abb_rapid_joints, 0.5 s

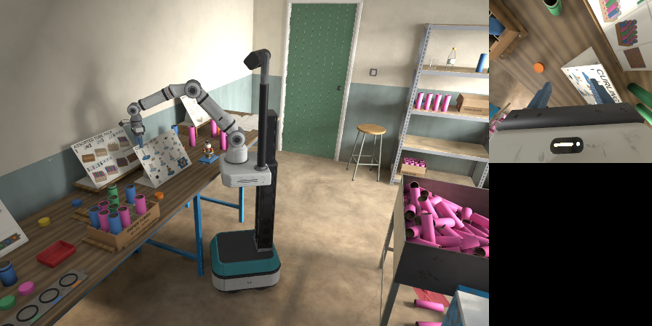R joints 3 34 80 1 66 -28, 670 -31 309, 0 1 -100, 42 -91 -1, 76. Torso joints 590. Base. Camera 305 1861 1057, -14 -89 -43, -99 15 1
MoveAbsJ [3.1,34.4,79.7,0.5,65.8,-28.1], vmax, fine, tool0;
g_MoveTo 76.0;
Set_torso [590.2];
Set_base [0.0,0.0,0.0];

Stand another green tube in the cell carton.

MoveAbsJ [17.7,36.6,76.0,0.2,67.4,-50.7], vmax, fine, tool0;
Set_base [0.2,0.0,0.0];
